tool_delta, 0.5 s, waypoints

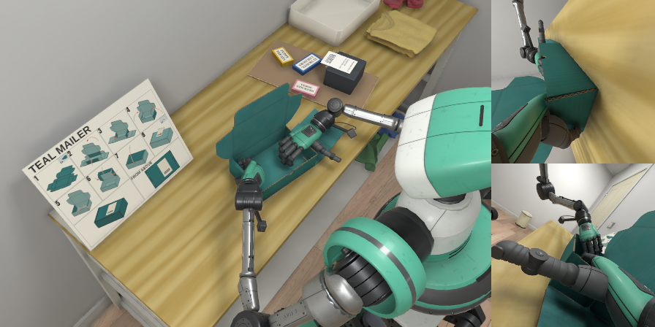R 175 1158 839, -33 89 -31, -69 -45 -57, 67, tips 122 1 31, 23 80 105, 5 84 111, -13 79 106, -32 69 91. L -1 1122 762, -55 62 56, -75 -6 -66, 7, tips 15 -37 124, 21 -59 124, 4 -59 125, -13 -59 121, -28 -59 109. Base. Camera 1149, 1 81 59, 100 -1 0

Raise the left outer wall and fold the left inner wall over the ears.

R502502496499501501499t500500500i499501502m500500500r500500500l499501501 L501501503503506497501t500501500i500499500m500500501r500499500l500501500 B500501500
